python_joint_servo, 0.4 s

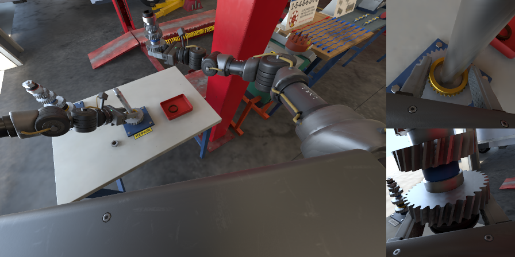R joints 78 16 -96 65 13 11 -96, 760 55 281, 50 86 1, 86 -50 0, 63. L joints 88 55 -123 115 -5 -22 -92, 569 230 89, 59 -49 -64, -64 -77 0, 53. Torso joints 734. Base. Camera 120 -11 613, 49 -9 -87, -17 -98 0
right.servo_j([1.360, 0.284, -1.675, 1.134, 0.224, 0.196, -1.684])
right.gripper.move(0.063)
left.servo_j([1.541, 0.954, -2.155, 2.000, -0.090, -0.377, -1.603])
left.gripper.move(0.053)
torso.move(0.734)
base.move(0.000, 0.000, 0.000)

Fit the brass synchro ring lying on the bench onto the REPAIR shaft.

right.servo_j([1.365, 0.292, -1.673, 1.157, 0.229, 0.183, -1.686])
right.gripper.move(0.053)
left.servo_j([1.476, 0.979, -2.148, 1.999, 0.022, -0.371, -1.689])
left.gripper.move(0.043)
